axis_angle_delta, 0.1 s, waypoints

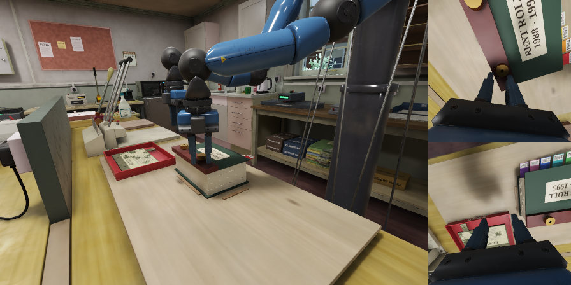R 545 -337 169, 0 0 -100, -1 100 0, 50. L 599 -77 128, -1 -1 -100, -85 53 0, 28. Base. Camera 830 347 321, -52 -80 -30, -83 55 -3

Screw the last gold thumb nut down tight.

right position: -0.2 -0.2 0.0; rotation: 0.12 0.28 -0.95 0.5
left position: -1.2 -1.1 0.1; rotation: 0.39 -0.27 0.88 0.6
base: 0.0 0.0 0.0
